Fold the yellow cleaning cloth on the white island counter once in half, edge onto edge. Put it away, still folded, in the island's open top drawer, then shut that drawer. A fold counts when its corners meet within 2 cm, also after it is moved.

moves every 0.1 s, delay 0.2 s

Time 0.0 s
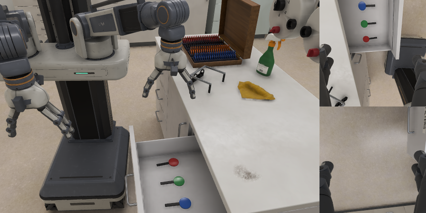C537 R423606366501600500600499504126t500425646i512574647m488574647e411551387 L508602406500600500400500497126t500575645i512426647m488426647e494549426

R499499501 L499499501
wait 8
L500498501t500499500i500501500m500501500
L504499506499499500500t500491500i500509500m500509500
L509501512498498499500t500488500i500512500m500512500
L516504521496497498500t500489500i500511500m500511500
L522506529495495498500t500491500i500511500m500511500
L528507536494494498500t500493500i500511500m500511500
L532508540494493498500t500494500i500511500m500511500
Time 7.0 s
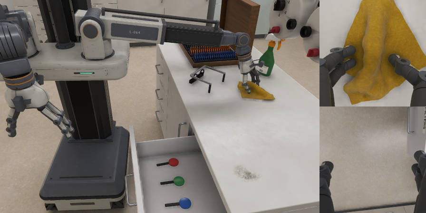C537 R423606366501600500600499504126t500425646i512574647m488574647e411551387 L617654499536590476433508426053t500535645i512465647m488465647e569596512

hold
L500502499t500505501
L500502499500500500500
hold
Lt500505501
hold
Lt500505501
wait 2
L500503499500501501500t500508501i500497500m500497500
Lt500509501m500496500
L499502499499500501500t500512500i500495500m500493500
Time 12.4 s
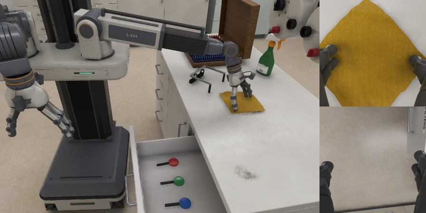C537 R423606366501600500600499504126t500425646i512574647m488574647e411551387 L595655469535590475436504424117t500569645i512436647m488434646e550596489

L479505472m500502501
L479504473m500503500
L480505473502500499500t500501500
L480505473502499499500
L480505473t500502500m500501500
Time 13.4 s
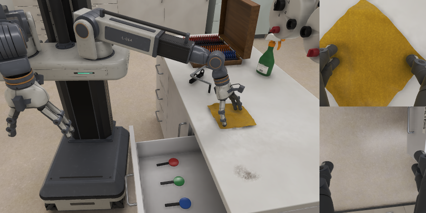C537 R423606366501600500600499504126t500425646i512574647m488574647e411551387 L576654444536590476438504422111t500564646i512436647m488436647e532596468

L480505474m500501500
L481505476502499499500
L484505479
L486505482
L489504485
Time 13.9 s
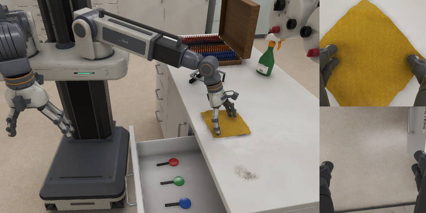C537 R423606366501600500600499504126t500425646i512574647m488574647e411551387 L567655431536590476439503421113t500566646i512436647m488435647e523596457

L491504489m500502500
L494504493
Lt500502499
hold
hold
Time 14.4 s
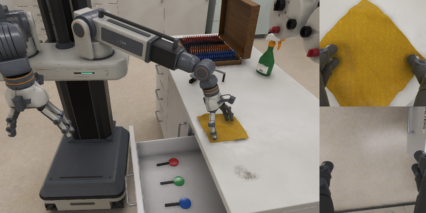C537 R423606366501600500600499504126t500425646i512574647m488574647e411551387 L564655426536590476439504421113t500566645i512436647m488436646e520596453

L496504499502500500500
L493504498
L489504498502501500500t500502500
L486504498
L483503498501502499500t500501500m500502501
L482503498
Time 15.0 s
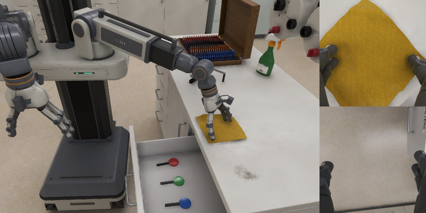C537 R423606366501600500600499504126t500425646i512574647m488574647e411551387 L561655425536590476439503421115t500567645i512436647m488435646e517596453

L482503498502502500500
L484503498502502500500t500500501
L487503499
L490503499t500499501m500503502
Lm500503501
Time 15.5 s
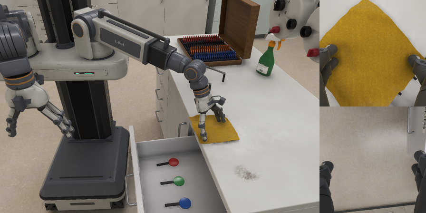C537 R423606366501600500600499504126t500425646i512574647m488574647e411551387 L553655424536590475438503422114t500567646i512436647m488435646e511596453

hold
hold
L497496501501501500500t500503500i500497500m500501501
L497489502t500497500i500503500m500505501
L498482502500504500500t500488500i500511500m500511500
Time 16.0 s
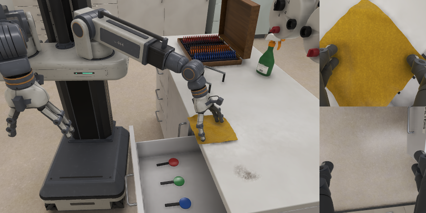C537 R423606366501600500600499504126t500425646i512574647m488574647e411551387 L552655424536590475438503422113t500566646i512436647m488435647e510595453

L499480503500507501500m500510499
L499481504501511501500t500491499i500511499m500509499
L499482504502515501500t500495499i500504499m500503499
L499483504502517502500t500496500i500504500m500504500
L499484505501516502500t500495500i500504500m500505500
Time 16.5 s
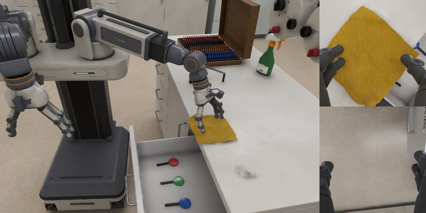C537 R424606366501600500600499504126t500425646i512574647m488574647e411551387 L551646425530591472427503432089t500554646i512448646m488447647e511588456

L499484505501516502500t500502500i500505500
L499484505501516502500t500501500i500503500
L499484504501517502500m500501500
L499484504501517502500t500495500i500504500m500504500
L499484504502517502500t500496500i500500501m500501500
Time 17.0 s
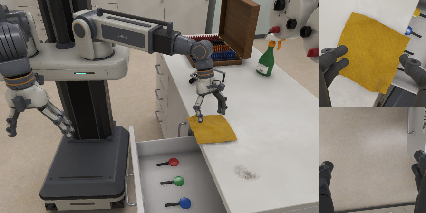C537 R424606366501600500600499504126t500425646i512574647m488574647e411551387 L551639427519593467412502453084t500553646i512452646m488452647e516583459

L499484504502516502500t500496500i500502500m500502500
L499486504501514502500t500499500i500498500m500498500
L499488504501512502500
L499492503501508501500
L499496501
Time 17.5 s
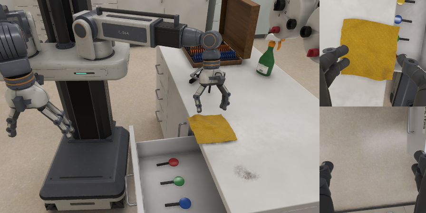C537 R424606366501600500600499504126t500425646i512574647m488574647e411551387 L550632429506594466402500481079t500549646i512453647m488453647e524575461

hold
hold
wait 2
R499504501e500505500 L499504500e499506500
R499512501e500513500 L499512500e499514500
R499519500e500520500 L499518501e500520501
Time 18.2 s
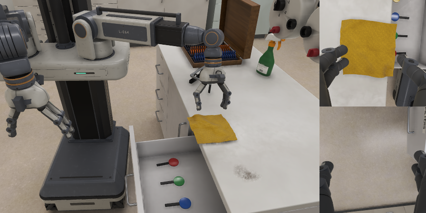C537 R424606366501600500600499504126t500425646i512574647m488574647e411551387 L550632429505594467401500484080t500549646i512452646m488452647e525575461

R499519500e499520499 L499518501e500520501
R499514500e500516500 L499514501e500515500
R499506501
hold
hold
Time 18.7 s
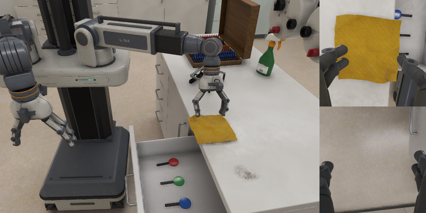C537 R423615366501600500600499504126t500425646i512574647m488574647e411560387 L550640429505594467401500484080t500549646i512452646m488452647e524584461

hold
hold
L494500499503499495500t500495500i500505500m500505500
L488501497507499491500t500488500i500512500m500512500
L482502495510498488500i500512500m500512500
L481502495511497486500t500491500i500505500m500505500
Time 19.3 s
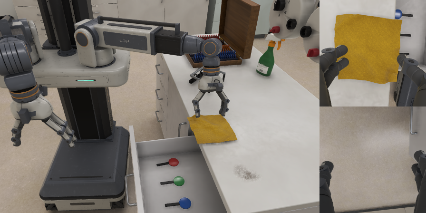C537 R424615366501600500600499504126t500425646i512574647m488574647e411559387 L550640429507594468401502484079t500548646i512453646m488452647e523583460

L480502495511497485500i500504500m500504500
L480502495511498485500i500503500m500503500
L481503495511498486500
L482504495512497486500t500497500
L483505495512497486500t500500499
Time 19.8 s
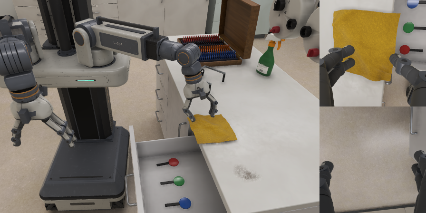C537 R423615366501600500600499504126t500425646i512574647m488574647e411560387 L540642427533594488406531483055t500536646i512464647m488464647e498586449

L484506495513496486500
L485507496513496486500t500501500
L487507496512496486500
L488508498510496484500
L489510498508496483500
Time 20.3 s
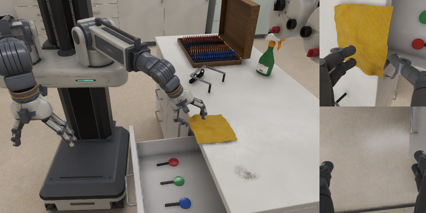C537 R423615366501600500600499504126t500425646i512574647m488574647e411560387 L534645425553584508417554486054t500536645i512465647m488465647e485592440

L490511498506497481500
L492512498505498480500
L493513499504500480500
L494513500502502480500
L495513500501504480500
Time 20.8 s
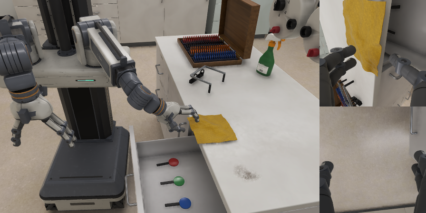C537 R423615366501600500600499504126t500425646i512574647m488574647e411560387 L529651424577559522441580491054t500536646i512465647m488465647e469610432

L495513501501505481500
L497513501500506483500
L499512501500505485500
L503509501500503488500
L506506502501501492500
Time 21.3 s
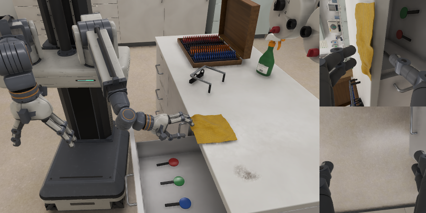C537 R423615366501600500600499504126t500425646i512574647m488574647e411560387 L527657424594531516470595495054t500536646i512465647m488465647e461629435

L511503503501500496500
L514501503
L515499503
L513498503
L508498502
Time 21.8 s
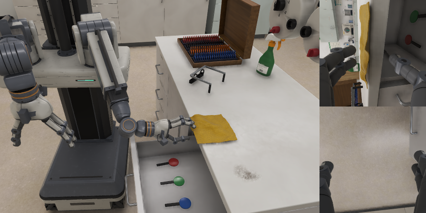C537 R423615366501600500600499504126t500425646i512574647m488574647e411560387 L532660424597521515480598497054t500536646i512465647m488465647e465634435

hold
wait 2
Lt500498500i500502500m500502500
L499499501t500492498i500506499m500506499
Lt500495500i500505500m500505500
L499498501t500497500i500502500m500502500
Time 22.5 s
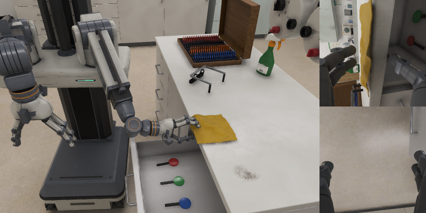C537 R423615366501600500600499504126t500425646i512574647m488574647e411560387 L535660425597521515479598497050t500534645i512467646m488467647e466634435

Lt500489498i500509499m500509499
Lt500498500i500503500m500503500
Lt500496499i500504499m500504499
Lt500490497i500509498m500509498
L499498500t500500501i500500501m500500501
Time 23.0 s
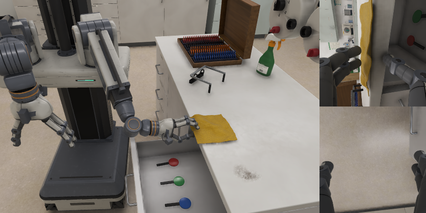C537 R423615366501600500600499504126t500425646i512574647m488574647e411560387 L535660425597521515479598497035t500526644i512474646m488474646e466634435

Lt500492498i500507499m500507499
Lt500504503i500499502m500499502
L500498501t500495499i500504499m500504499
Lt500501502i500501501m500501501
L500498501t500496499i500504499m500504499
Lt500489496i500509497m500510497
L500498501t500485494i500512496m500512496
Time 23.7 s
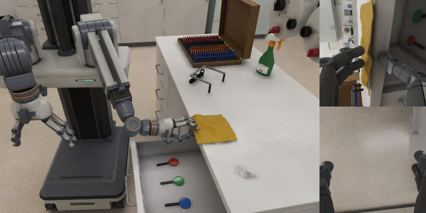C537 R423615366501600500600499504126t500425646i512574647m488574647e411560387 L535659425597521515479598497023t500520644i512480646m488480646e466634435

Lt500481492i500515495m500516495
L499497500t500488495i500510497m500510497
L499497500t500487495i500512496m500512496
L499497500t500487494i500513496m500512496
L499497501t500485492i500514494m500514494
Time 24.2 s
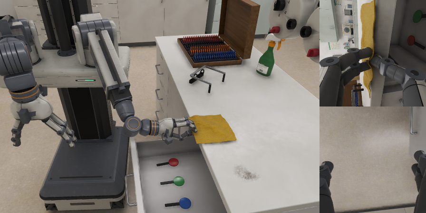C537 R423615366501600500600499504126t500425646i512574647m488574647e411560387 L535659425597521515479598497000t500505639i512492642m488493642e466633435

L499496501t500483491i500515493m500515493
Lt500482490i500516493m500516493
L499497500
Li500517492m500517492
Lt500481489i500517492
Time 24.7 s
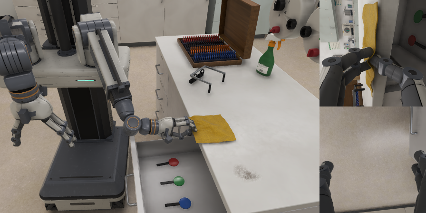C537 R423615366501600500600499504126t500425646i512574647m488574647e411560387 L535658425597521515479598497000t500504640i512493644m488493644e466632436

Lm500517491
Li500518491
Lt500480488m500518491
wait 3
L500496501499501505500t500480487m500519490
L500493501498500511500
L500491502498498516500
L500491501499497518500
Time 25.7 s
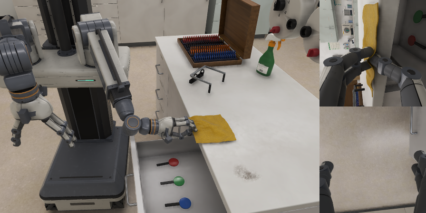C537 R423615366501600500600499504126t500425646i512574647m488574647e411560387 L535657425596525514475597496000t500504641i512493644m488493644e466628436

L500490500499497519500
L500490500499497519500
L501491500498498520500
L503493501497500520500
L504493502495502520500
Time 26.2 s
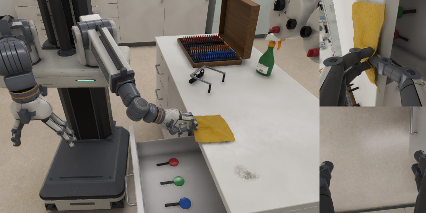C537 R423615366501600500600499504126t500425646i512574647m488574647e411560387 L534654425582554518446584493000t500504641i512493644m488493644e473612435

L505494502494502519500
L505494502494502518500
L505494502495501518500
L504494502496501518500
L505494501497500519500
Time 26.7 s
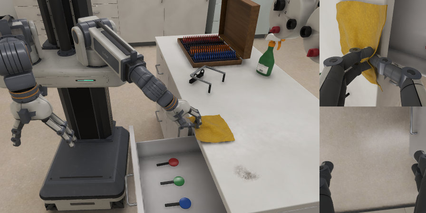C537 R423615366501600500600499504126t500425646i512574647m488574647e411560387 L536652425560580510421561489000t500504641i512493644m488493644e486599439

L506494501497500519500
L507494502497499519500
L507495502497499519500
L508496502497499519500
L509497502497500519500
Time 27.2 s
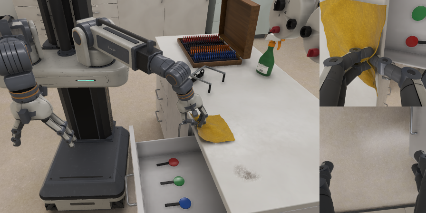C537 R423615366501600500600499504126t500425646i512574647m488574647e411560387 L538650426534594506407534486000t500504641i512493644m488494644e500592439

L510496502497500519500
L510496502497500519500
L510497503497499519500
L511498502497499519500
L512498502497499518500
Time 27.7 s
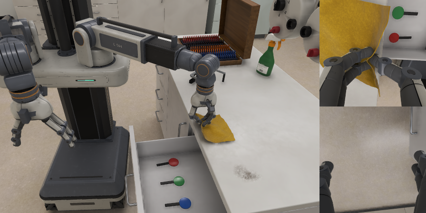C537 R423615366501600500600499504126t500425646i512574647m488574647e411560387 L542649426501600501401501485000t500504641i512493644m488494644e522588440

L515498502498500514500
L518498503498500509500
L522498503499499505500
L525499504499499503500
L526500503499499503500
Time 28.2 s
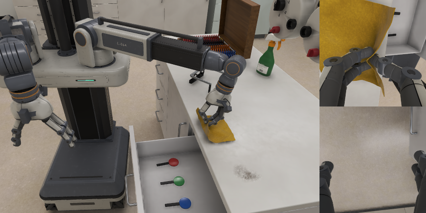C537 R423615366501600500600499504126t500425646i512574647m488574647e411560387 L550648427473596497405473485000t500504641i512493644m488494644e546589442

L525500503
L524501502500500501500
L523501502
L522502503
L521502503
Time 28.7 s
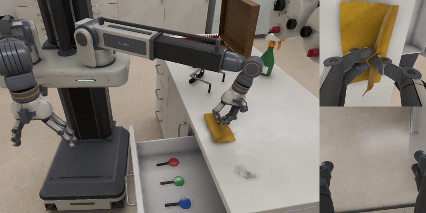C537 R423615366501600500600499504126t500425646i512574647m488574647e411560387 L563649428469595496406469484000t500504641i512493644m488494644e561591442

L519502502499500498500
L515501502499499497500
L508500502499499497500
hold
hold
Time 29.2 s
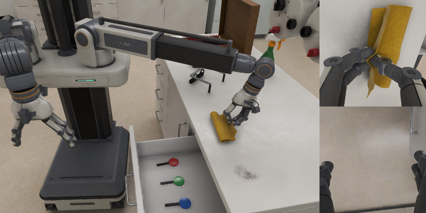C537 R424615366501600500600499504126t500425646i512574647m488574647e411560387 L573651429471596495406470484000t500504641i512493644m488494644e568592443

L499498500
hold
hold
L494495501
L489493502
L486494502500498504500
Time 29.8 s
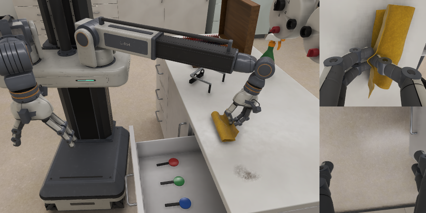C537 R424615366501600500600499504126t500425646i512574647m488574647e411560387 L573651429472596495406472484000t500504641i512493644m488494644e567592443

L486498502499495508500
L487502503499493510500
L489503503499493510500
L493502501499495507500
hold
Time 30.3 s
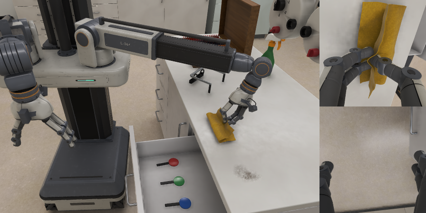C537 R424615366501600500600499504126t500425646i512574647m488574647e411560387 L566650430461592491411460477000t500504641i512493644m488494644e567594446

hold
L499498501
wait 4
L499500500500499500500
L499502501500498500500
L500503501500498500500
L500503501500498500500m500518491
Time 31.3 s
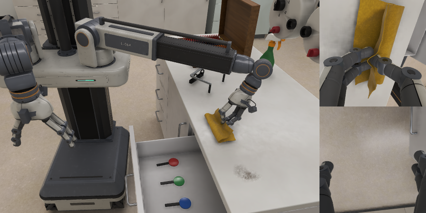C537 R424615366501600500600499504126t500425646i512574647m488574647e411560387 L566651430459591489413458474000t500504641i512493644m488494644e568595447

Lt500487492i500512494m500512494
Lt500502500i500500499m500500499
Lt500512504i500492502m500492502
Lt500514504i500490502m500490502
Lt500514504i500490502m500490502
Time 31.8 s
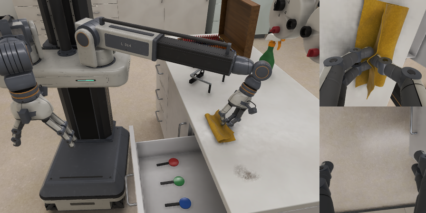C537 R424615366501600500600499504126t500425646i512574647m488574647e411560387 L566653430459591489414458472000t500505641i512493644m488493644e568596447

Lt500506501i500495501m500495501
hold
Lt500499500
hold
Lt500503500i500497500m500496500
L502492501
L505486502t500504500i500496500m500496500
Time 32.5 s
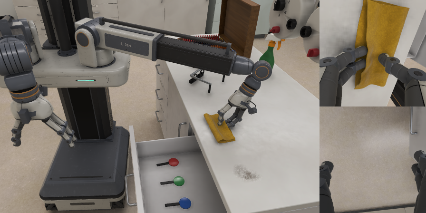C537 R424615366501600500600499504126t500425646i512574647m488574647e411560387 L566653430459591489414458472018t500518645i512483646m488483647e568596447

L506480503499500498500t500511500i500489500m500489500
L504477503498500495500t500516500i500483500m500484500
L499477502495500489500
L494477501493500485500t500509500
L491478501492501482500
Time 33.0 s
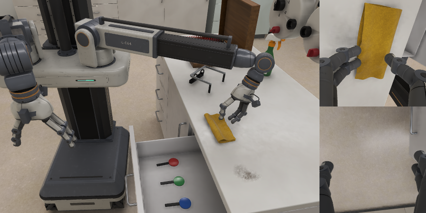C537 R424615366501600500600499504126t500425646i512574647m488574647e411560387 L569644430466593486411463474048t500533646i512468647m488468647e566588449

L491479501492501482500
L491480501492501482500
L491479501492501483500
L491481500493501484500
L492484500494501486500
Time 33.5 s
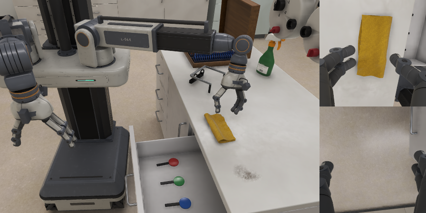C537 R424615366501600500600499504126t500425646i512574647m488574647e411560387 L565634430495596472403489479056t500537646i512464646m488464647e545578457

L495490500496500491500
hold
hold
hold
L498505500504501501500t500496500i500504500m500504500
